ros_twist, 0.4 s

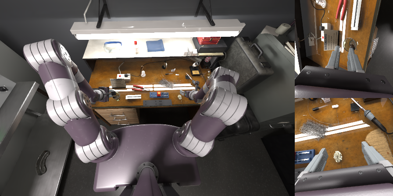R 470 -362 97, 66 -3 -75, -4 -100 0, 94. L 431 238 192, 56 -21 -80, -80 11 -59, 24. Base. Camera 7 -4 877, 47 -2 -88, -5 -100 0

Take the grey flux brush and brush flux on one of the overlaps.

right_twist: {linear: {x: 0.000, y: 0.000, z: 0.000}, angular: {x: 0.00, y: 0.00, z: 0.00}}
right_gripper: {position: 0.094}
left_twist: {linear: {x: -0.021, y: 0.085, z: 0.019}, angular: {x: -0.44, y: 0.13, z: 1.00}}
left_gripper: {position: 0.024}
cmd_vel: {linear: {x: 0.000, y: 0.000}, angular: {z: 0.000}}
